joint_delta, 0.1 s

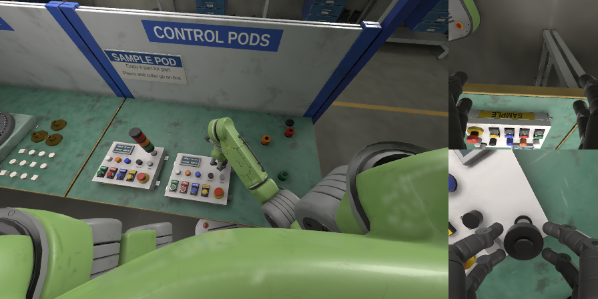R joints -26 -43 87 62 129 135 -159, 380 -54 116, 0 0 -100, 69 -72 1, 46, tips 18 -31 147, 18 31 146, -18 31 147, -18 -31 147. L joints 91 -12 55 71 96 -165 -113, 151 576 124, 31 -9 -95, 28 96 0, 126, tips 18 74 147, 18 -74 147, -18 -74 147, -18 74 147. Torso joints 748. Base. Head -10 62. Camera 94 -9 776, 46 -8 -88, -18 -98 0

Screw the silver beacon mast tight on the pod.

R500502500499500500501497t500503500i500498501m500497500r500503500 B500500500
